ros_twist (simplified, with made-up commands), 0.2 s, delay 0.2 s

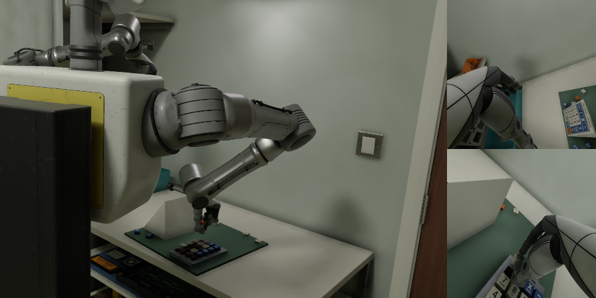R 571 -82 65, 0 1 -100, 98 -20 0, 5, tips 17 36 122, 19 65 124, 7 48 70, -11 46 62. L 591 159 493, 0 0 -100, -100 0 0, 104, tips 9 10 133, 25 -112 135, 6 -113 135, -11 -113 131. Base. Camera -667 -537 621, 93 30 -20, 32 -94 7

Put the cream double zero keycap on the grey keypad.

right_twist: {linear: {x: -0.170, y: 0.033, z: -0.008}, angular: {x: 0.00, y: -0.01, z: -0.45}}
right_gripper: {position: 0.000}
right_thumb: {thumb_x: 0.000, thumb_y: 0.000, thumb_z: 0.000}
right_index: {index_x: 0.000, index_y: 0.000, index_z: 0.000}
right_middle: {middle_x: 0.000, middle_y: 0.000, middle_z: 0.000}
right_ring: {ring_x: 0.000, ring_y: 0.000, ring_z: 0.000}
left_twist: {linear: {x: -0.001, y: 0.002, z: 0.000}, angular: {x: 0.00, y: 0.00, z: 0.00}}
left_gripper: {position: 0.104}
left_thumb: {thumb_x: 0.000, thumb_y: 0.000, thumb_z: 0.000}
left_index: {index_x: 0.000, index_y: 0.000, index_z: 0.000}
left_middle: {middle_x: 0.000, middle_y: 0.000, middle_z: 0.000}
left_ring: {ring_x: 0.000, ring_y: 0.000, ring_z: 0.000}
cmd_vel: {linear: {x: 0.000, y: 0.000}, angular: {z: 0.00}}
